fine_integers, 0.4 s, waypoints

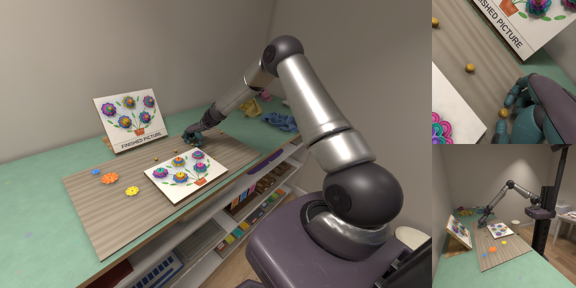R 694 30 7, 0 0 -100, 84 54 0, 13, tips 17 27 106, 17 66 108, 6 43 74, -10 40 66, -21 39 59. Base. Camera -3 366 542, 69 -47 -56, -51 -86 9
69443,3001,678,14991,27585,-1,1296,1696,2695,10648,1741,6637,10804,637,4345,7447,-967,4021,6556,-2147,3933,5919,0,0,0

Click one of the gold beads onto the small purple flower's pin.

69453,2996,720,14990,27584,-8,480,1796,3195,10648,1789,5915,10814,557,4355,7416,-972,4015,6519,-2120,3928,5861,49,79,0
